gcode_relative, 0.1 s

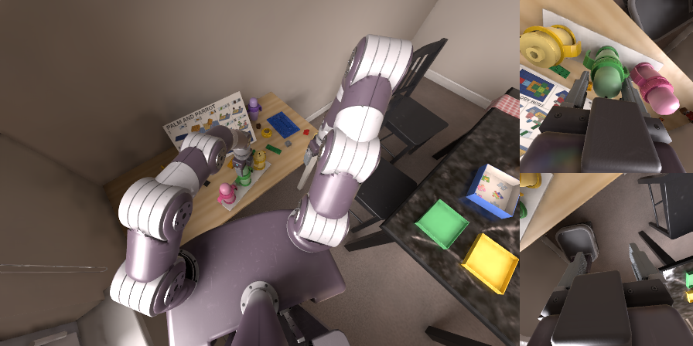R 334 -388 248, 0 0 -100, 0 -100 0, 80. L 443 -90 149, 0 2 -100, -70 71 1, 61. Base. Camera 4 -23 937, 44 -15 -89, -32 -95 0

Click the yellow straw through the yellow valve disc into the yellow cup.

T2 G91 G1 X0.1 Y3.3 Z11.8
